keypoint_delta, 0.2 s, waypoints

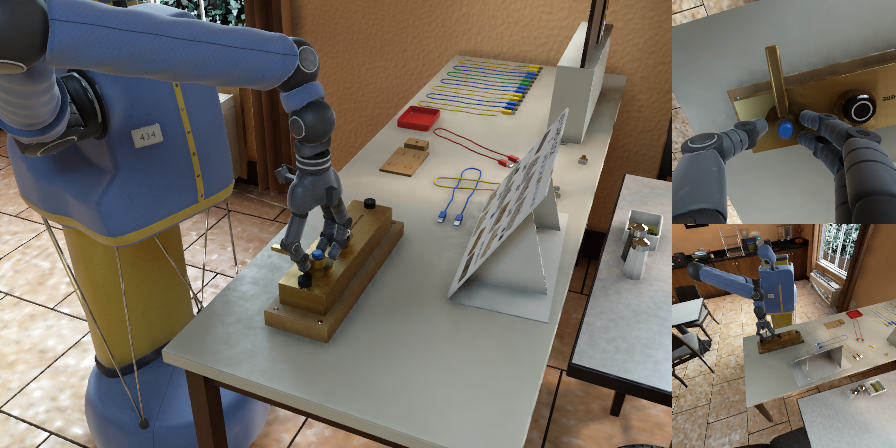R -46 697 1033, 0 100 0, 67 0 75, 40, tips 0 -33 176, 15 30 178, -15 30 178. Base. Camera 816, -1 52 85, 100 1 0

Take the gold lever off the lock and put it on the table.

R500500500496499494505500505t500498501i500505501m500505501 B500500500
